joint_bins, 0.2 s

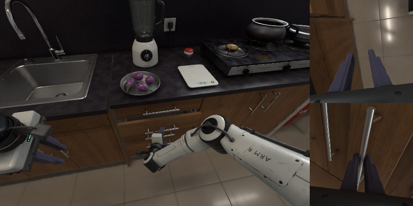R joints 60 -1 -136 61 -166 79 41, 570 -133 594, 83 -35 -44, 47 0 88, 12. L joints 83 69 -84 134 78 -85 -25, 377 252 852, 20 -3 -98, -98 0 -20, 31. Torso joints 287. Base. Head -10 45. Camera 150 -14 1259, 70 -12 -71, -17 -99 0

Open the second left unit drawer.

129 130 124 143 128 140 135 0 128 128 128 129 128 128 128 61 128 128 128 128 128 128
